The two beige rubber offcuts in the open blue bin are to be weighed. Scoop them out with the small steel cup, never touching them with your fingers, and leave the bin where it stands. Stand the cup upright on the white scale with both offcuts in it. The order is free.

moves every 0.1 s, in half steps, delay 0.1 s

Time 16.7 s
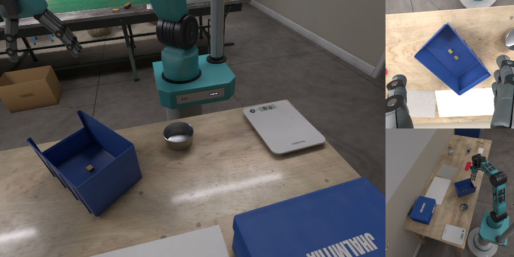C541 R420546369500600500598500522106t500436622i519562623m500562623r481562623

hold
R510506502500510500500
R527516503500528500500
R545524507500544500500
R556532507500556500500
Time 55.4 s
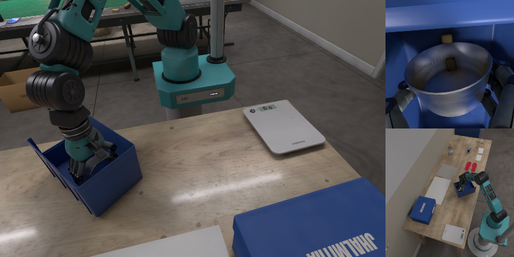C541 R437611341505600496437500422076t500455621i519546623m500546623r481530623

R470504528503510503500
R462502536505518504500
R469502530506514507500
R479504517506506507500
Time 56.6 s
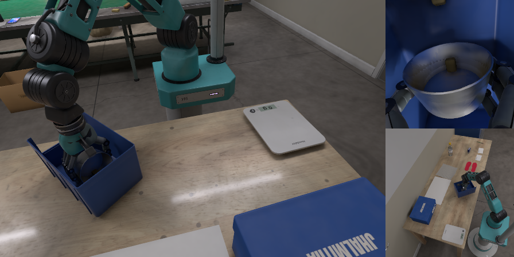C541 R429613348500600500431500428080t500452621i519547623m500547623r481530623

Rt500494500i500507500m500507500r500509500
Rt500493500i500509500m500509500r500515500
Rt500493500i500509500m500508500r500519500
Rt500496500i500505500m500504500r500515500
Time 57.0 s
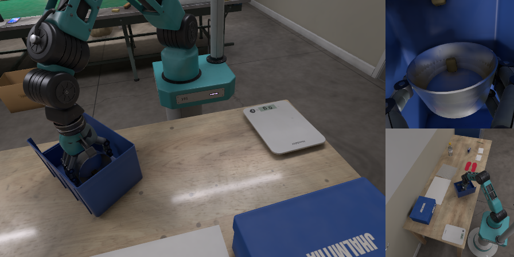C541 R429613348500600500431500428091t500448621i519554623m500554623r481538623

Ri500501500m500501500
Ri500498500m500498500r500504500
Ri500497500m500497500
Ri500497500m500497500
R500498500492496492500i500497500m500498500
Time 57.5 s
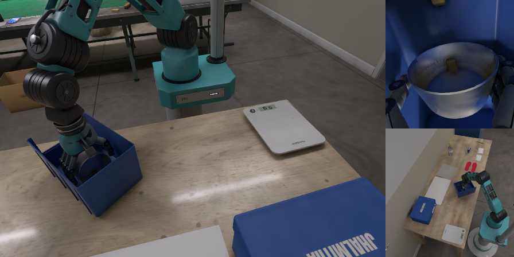C541 R429613348500600500431500428097t500445621i519557623m500556623r481553623

R503498499486494483500
R500498500481492479500
R501498498481492479500
R501496498481492479500
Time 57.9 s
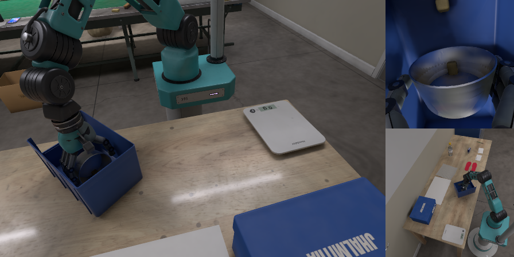C541 R429613348510599492433500425095t500444621i519554623m500554623r481554623

R503498499481492479500
R502498501487494485500
R500500500
R501500498501500498500
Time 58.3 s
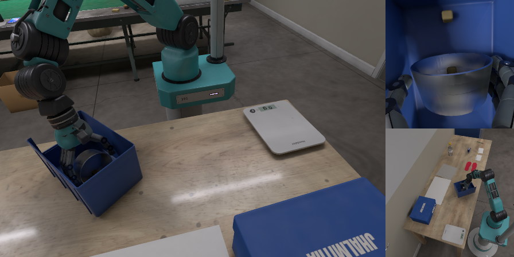C541 R430612348524595480437499422095t500444621i519554623m500554623r481554623

hold
R500500500
hold
R499500497500496500500
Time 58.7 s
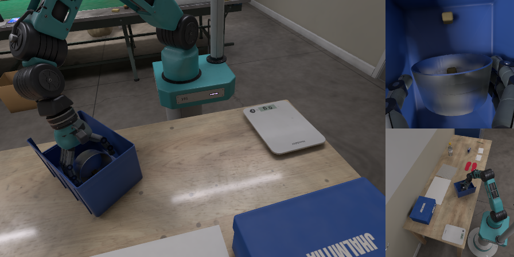C541 R430612347524595481437500422095t500444621i519554623m500554623r481554623

R498500495500492500500t500502500i500498500m500498500r500499500
R498500495t500505500i500495500m500494500r500495500
Ri500495500
Rt500504500i500495500m500494500r500495500
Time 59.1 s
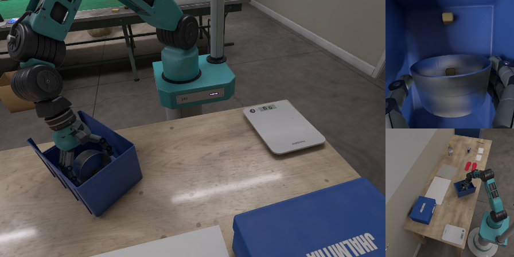C541 R430612347525595482440500420092t500446621i519552623m500552623r481552623

Rt500503500i500495500m500494500r500495500
Ri500495500m500494500r500495500
Rt500498500i500500501m500494500r500495500
Ri500501500m500500501r500495500
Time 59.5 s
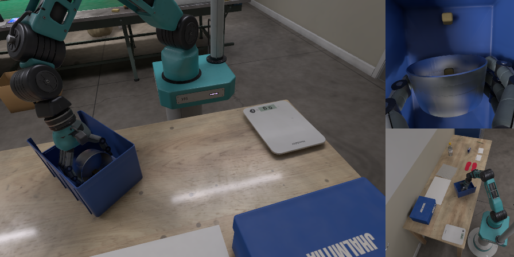C541 R430612347525595482440500420083t500449621i519548623m500546623r481546623

Rr500495500
Rm500501500r500495500
Rt500510501i500497500m500496500r500497500
Rt500523501i500490501m500489500r500492500
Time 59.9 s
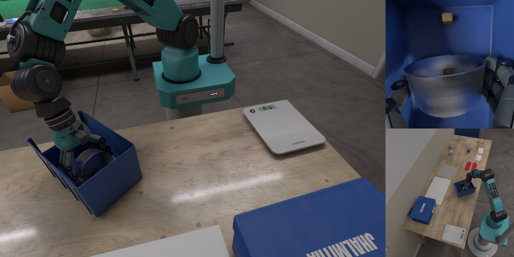C541 R430612347525595482440500420085t500447621i519548623m500546623r481542623

Rt500535498i500484501m500483500r500485500
Rt500536496i500483500m500482499r500482499
Rt500536496i500481500m500480499r500480499
hold
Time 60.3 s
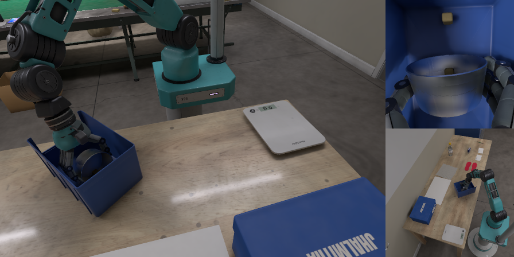C541 R430612347525595482440500420078t500451622i519547623m500544623r481542623

hold
hold
R516500489501502503500
R530498476501504503500
R540498469503506503500
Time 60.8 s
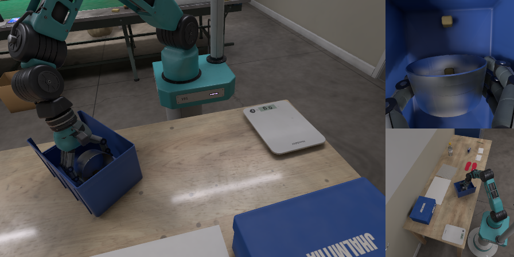C541 R432612345524595482439500420078t500451622i519546623m500543623r481541623

R534498473503506503500
R522498484
hold
hold
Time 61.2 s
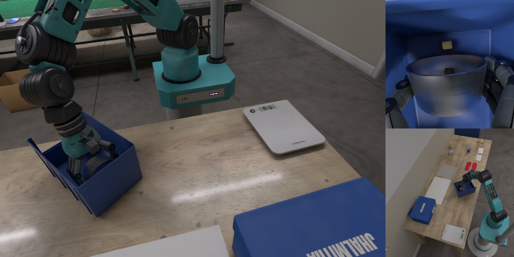C541 R437612341522596482437500422078t500451622i519546623m500543623r481541623

hold
R502500496
R505502493
R509502493
R512500492
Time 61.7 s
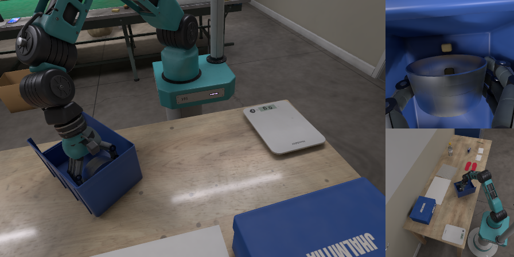C541 R438612340522596482437500422078t500451622i519546623m500543623r481541623

hold
hold
R497492501499500497500
R497484503497500497500
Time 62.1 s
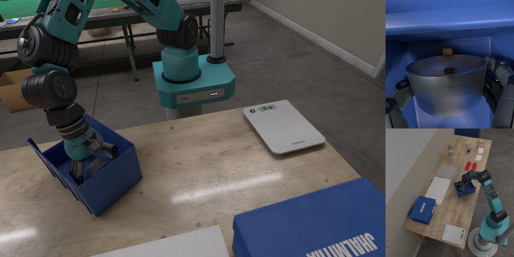C541 R439612339522596482437500422078t500451622i519546623m500543623r481541623

R497480501
R503484499
R506488496
R509492493
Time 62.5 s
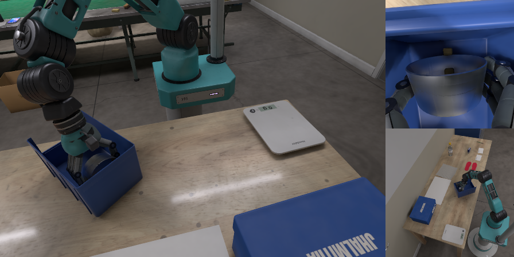C541 R439609339523595481437500422078t500451622i519546623m500543623r481541623

R510494491
R510496491
R507498494
R501500498
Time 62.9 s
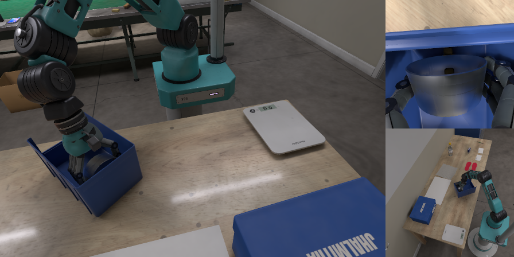C541 R441607337523595481437500422078t500451622i519546623m500543623r481541623

R491504505
R484510513
R485516513502500501500
R490520509503500503500
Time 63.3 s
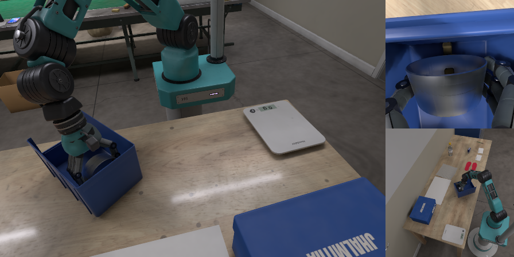C541 R440608339523595481437500422078t500451622i519546623m500543623r481541623

R494520504
R497516501
R500510500
hold
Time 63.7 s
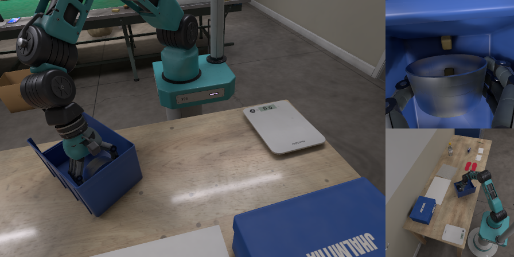C541 R438612340522596482437500422078t500451622i519546623m500543623r481541623

hold
R509502493
R516502487
R519502486
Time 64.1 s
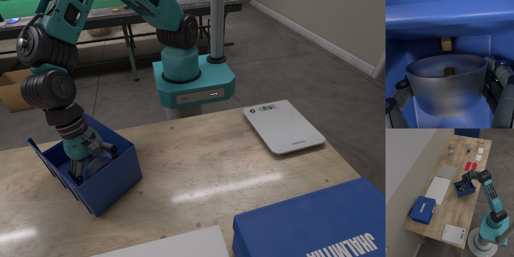C541 R439612339522596482437500422078t500451622i519546623m500543623r481541623

R514502489
R513502490
R513502490
R513502490
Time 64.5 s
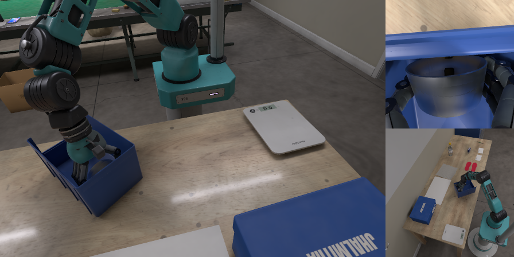C541 R442612337522596482437500422078t500451622i519546623m500543623r481541623

R510502491
R507502494
R503502499499500497500
R496496505490500487500
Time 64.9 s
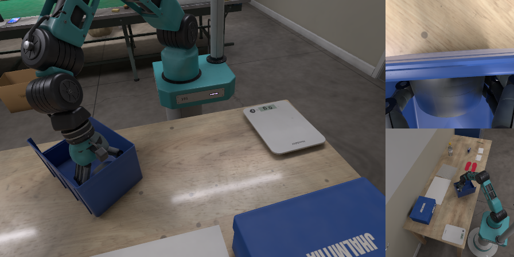C541 R444612335522596482437500422078t500451622i519546623m500543623r481541623

R489490510482500477500
R484486511477502473500
R485486509477502473500
R487488510477500473500
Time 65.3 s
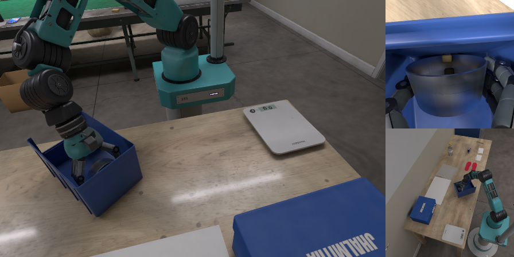C541 R442610337536588470437500423078t500451622i519546623m500543623r481541623

R487488510477500473500
R487488510478500471500
R487488510480500472500
R487490510479500473500
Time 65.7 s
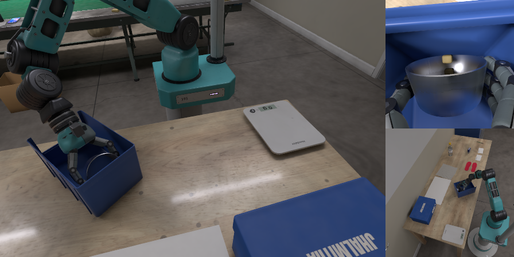C541 R440608339552574457437500423078t500451622i519546623m500543623r481541623

R488490508477500473500
R487490510477500473500
R490490509479500473500
R493494506487500484500
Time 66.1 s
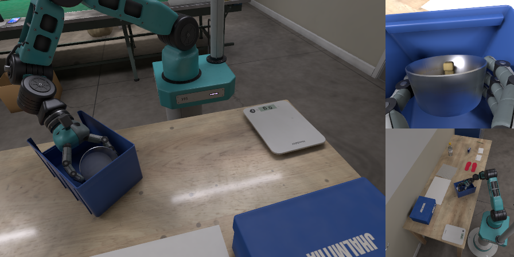C541 R438605340563557448437500423078t500451622i519546623m500543623r481541623

R497498503
R496498505507500509500
R490500509517500521500
R487500510521500527500
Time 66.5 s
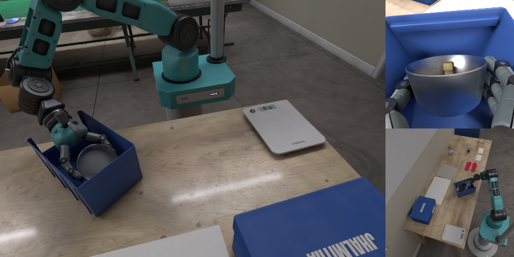C541 R436604341565554447437500423078t500451622i519546623m500543623r481541623

R484500511523500527500
R486500511523500527500
R487500510523500527500
R487500510523500527500
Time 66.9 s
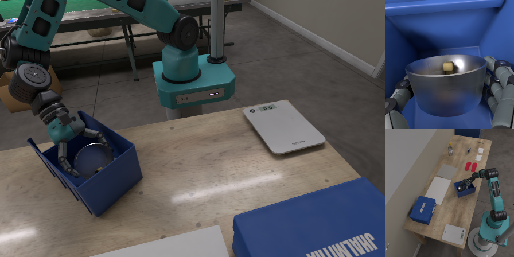C541 R433605344553573457436500423078t500451622i519546623m500543623r481541623

R487500510522498529500
R487500510522498529500
R484500513521500527500
R474508519515500520500
